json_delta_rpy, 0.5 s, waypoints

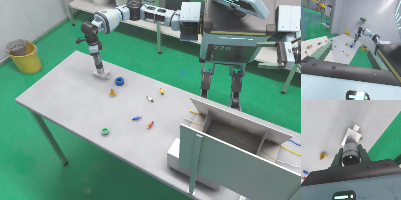R 233 -772 128, 0 0 -100, -95 -31 0, 44. L 430 70 382, -1 -100 -7, -99 0 14, 110. Camera 1354 -199 1073, -66 -16 -74, -17 98 -6

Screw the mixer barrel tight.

{"right": {"position": {"x": 1.1, "y": 0.2, "z": -0.2}, "rotation": {"roll": 0.7, "pitch": 0.2, "yaw": -64.3}, "grip": 0.30}, "left": {"position": {"x": 0.1, "y": 0.2, "z": -0.5}}}
